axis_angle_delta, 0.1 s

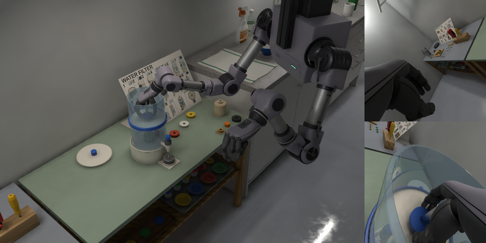R 640 -288 242, 0 3 -100, 96 -27 -1, 51, tips 15 12 125, 23 79 126, 5 79 126, -12 42 56, -28 40 51. L 495 360 437, 25 26 -93, -97 -1 -26, 24, tips 15 -27 124, 22 -67 126, 5 -66 125, -11 -40 66, -27 -38 59. Base. Camera 945 1213 1245, -25 -78 -57, -95 33 -3

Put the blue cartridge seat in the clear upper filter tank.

right position: 0.0 0.0 0.7; gripper: 5.2; thumb: 0.0 -0.1 0.0; index: 0.0 0.1 0.0; middle: 0.0 0.0 0.0; ring: 0.0 -0.1 0.0; little: 0.0 0.0 0.0
left gripper: 2.5; thumb: 0.0 0.0 0.0; index: 0.0 0.0 0.0; middle: 0.0 0.0 0.0; ring: 0.0 0.0 0.0; little: 0.0 0.0 0.0
base: 0.0 0.0 0.0
